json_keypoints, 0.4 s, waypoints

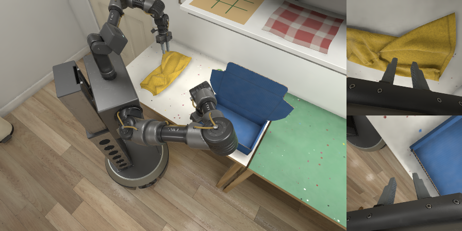R 401 -270 136, 0 0 -100, 98 17 0, 37. L 460 361 106, -3 -31 -95, 91 38 -15, 31. Base. Camera 84 -675 1060, 19 47 -86, 92 -40 -1
{"right": {"points": [400.7, -270.5, 256.5, 372.3, -275.1, 136.5, 428.7, -265.2, 136.4]}, "left": {"points": [463.5, 398.3, 220.6, 483.2, 371.2, 102.5, 436.6, 351.7, 110.3]}, "base": [0.0, 0.0, 0.000]}

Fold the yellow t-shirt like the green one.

{"right": {"points": [400.9, -270.5, 256.4, 372.5, -275.2, 136.5, 428.8, -265.3, 136.4]}, "left": {"points": [468.2, 538.4, 176.3, 506.4, 472.3, 80.2, 456.0, 463.3, 80.0]}}
